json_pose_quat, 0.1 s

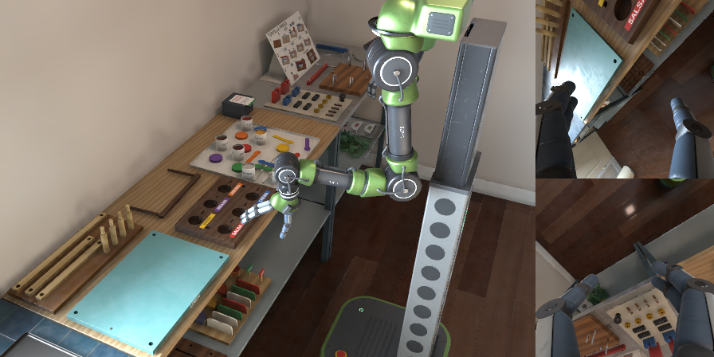R 319 -712 183, 0 0 -100, 46 89 0, 74, tips 0 -46 146, 12 45 147, -12 45 147. L 385 358 166, 50 24 -83, -69 -46 -55, 126, tips 0 75 145, 12 -74 147, -12 -74 147. Base. Camera -227 1628 1305, 35 -75 -56, -90 -43 0
{"right": {"position": [0.319, -0.712, 0.183], "rotation": [0.003, 0.236, 0.972, -0.002], "gripper": 0.074, "thumb": [0.000, -0.046, 0.146], "index": [0.012, 0.045, 0.147], "middle": [-0.012, 0.045, 0.147]}, "left": {"position": [0.385, 0.358, 0.166], "rotation": [0.236, -0.838, 0.461, -0.171], "gripper": 0.126, "thumb": [0.000, 0.075, 0.145], "index": [0.012, -0.074, 0.147], "middle": [-0.012, -0.074, 0.147]}, "base": [0.000, 0.000, 0.000]}

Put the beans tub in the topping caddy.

{"right": {"position": [0.320, -0.713, 0.182], "rotation": [0.002, 0.236, 0.972, -0.002]}, "left": {"position": [0.385, 0.357, 0.166]}, "base": [0.007, -0.018, 0.087]}
